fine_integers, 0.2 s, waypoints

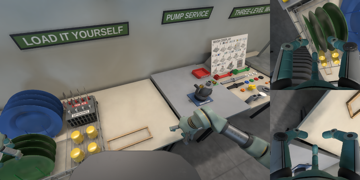R 400 -254 832, 21 15 -96, 79 56 26, 43, tips 0 -30 132, 26 15 133, -25 15 133. L 224 486 978, -3 4 -100, 86 51 0, 55, tips 0 47 147, 26 -14 146, -26 -15 146. Base. Head 0 46. Camera 102 0 1474, 70 0 -72, 0 -100 0
40042,-25374,83152,13780,26626,3552,4329,0,-2953,13216,2578,1498,13258,-2547,1507,13257,22389,48609,97806,-15311,-26956,-279,5521,0,4719,14738,2597,-1449,14616,-2579,-1508,14615,0,0,0,-7,7985

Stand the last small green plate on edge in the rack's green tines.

40144,-25349,83112,13786,26635,3534,4280,0,-2971,13221,2547,1491,13245,-2511,1506,13247,24977,46491,102930,-15199,-27018,55,5484,0,4319,14738,2582,-1449,14621,-2648,-1517,14572,30,11,-3,-2,7985
